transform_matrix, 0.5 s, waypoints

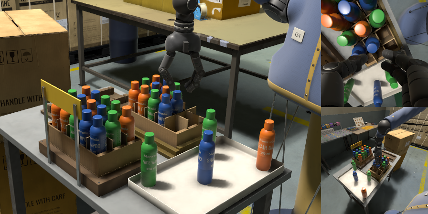R 616 -69 206, 0 0 -100, -94 33 0, 31, tips 0 -27 177, 15 26 178, -15 26 178. Base. Camera 1289 1062 706, -43 -81 -40, -89 46 3
matrix: -0.330 -0.944 0.001 0.616 -0.944 0.330 0.003 -0.069 -0.003 0.000 -1.000 0.206; gripper: 0.031; thumb: 0.000 -0.027 0.177; index: 0.015 0.026 0.178; middle: -0.015 0.026 0.178
base: 0.000 0.000 0.000

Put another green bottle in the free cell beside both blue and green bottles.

matrix: -0.347 -0.938 0.000 0.585 -0.938 0.347 0.000 0.061 0.000 0.000 -1.000 0.200; index: 0.015 0.027 0.178; middle: -0.015 0.025 0.178
base: 0.000 0.000 -0.001
